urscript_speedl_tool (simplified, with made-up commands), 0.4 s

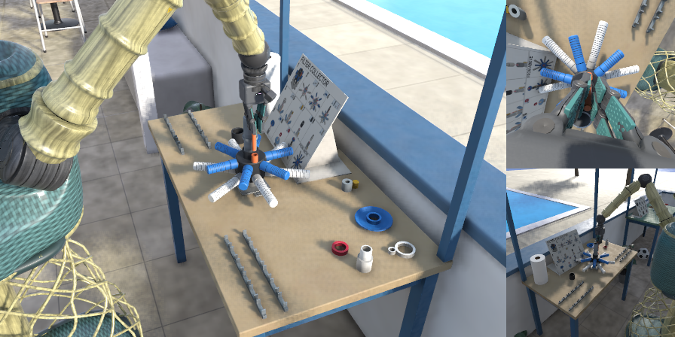R -5 717 1266, 0 100 0, -93 0 -37, 11. Base. Camera 1775, -1 57 82, 100 2 0

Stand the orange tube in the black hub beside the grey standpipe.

speedl(in_tool([0.001, 0.000, 0.037, 0.00, 0.00, 0.00]), a=5)
rq_move(255)
set_base([0.000, 0.000, 0.000])
